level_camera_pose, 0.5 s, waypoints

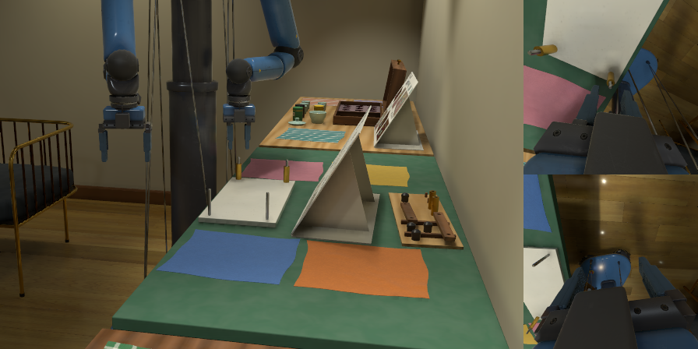R -330 366 1533, 0 100 0, -100 0 -7, 94. L -64 412 1899, 0 100 0, -100 0 -9, 40. Base. Camera 1338, 0 26 97, 100 -2 0
R417592633500600500400500493094 L484603725500600500400500491040 B500500500

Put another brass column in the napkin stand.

B523495495
